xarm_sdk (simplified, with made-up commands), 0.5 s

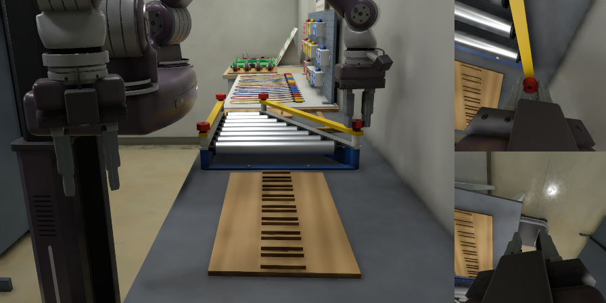R 102 -445 147, 0 0 -100, -92 -40 0, 40. L 506 36 109, 0 0 -100, 99 14 0, 29. Base. Camera 315 -929 325, -9 95 -28, 100 9 -3
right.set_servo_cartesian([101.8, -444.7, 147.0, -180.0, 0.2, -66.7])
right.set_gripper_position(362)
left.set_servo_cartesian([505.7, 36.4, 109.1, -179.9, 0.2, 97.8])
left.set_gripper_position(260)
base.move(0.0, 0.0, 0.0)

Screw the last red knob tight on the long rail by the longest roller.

right.set_servo_cartesian([101.9, -444.7, 146.9, -180.0, 0.1, -66.7])
left.set_servo_cartesian([505.8, 36.4, 108.3, -180.1, -0.2, 37.5])
left.set_gripper_position(0)
base.move(0.0, -0.1, 0.0)
